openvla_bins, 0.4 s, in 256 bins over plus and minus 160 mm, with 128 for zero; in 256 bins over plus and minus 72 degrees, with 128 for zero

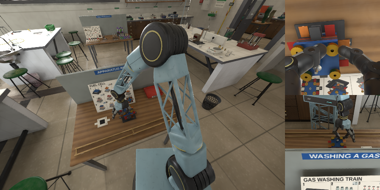R -170 164 877, 0 69 73, -98 16 -15, 19, tips 0 -22 175, 30 99 174, 0 20 177, -30 101 174. Camera 1643, 0 -69 -73

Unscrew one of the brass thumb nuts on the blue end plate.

128 128 128 128 115 115 37 128 119 131 128 130 127 128 140 132 128 130 127
